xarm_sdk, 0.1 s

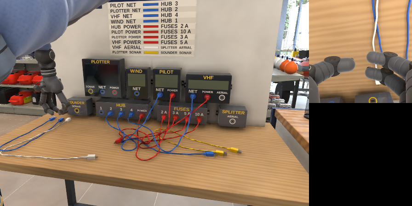R 716 149 82, 8 -3 -100, 19 98 -2, 17, tips 0 -21 159, 15 19 160, -15 19 160. Base. Camera -103 -538 413, 93 26 -28, 27 -96 0
arm.set_servo_cartesian([716.0, 149.0, 82.2, -178.9, 4.8, 169.3])
arm.set_gripper_position(97)
arm.move_thumb(0.0, -20.7, 158.5)
arm.move_index(15.2, 19.2, 160.0)
arm.move_middle(-15.2, 19.2, 160.1)
base.move(0.0, 0.0, 0.0)

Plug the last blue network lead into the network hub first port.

arm.set_servo_cartesian([752.8, 196.6, 87.1, -179.5, 5.4, 177.2])
arm.set_gripper_position(96)
arm.move_thumb(0.0, -20.6, 158.5)
arm.move_index(15.2, 19.1, 160.0)
arm.move_middle(-15.2, 19.4, 160.4)
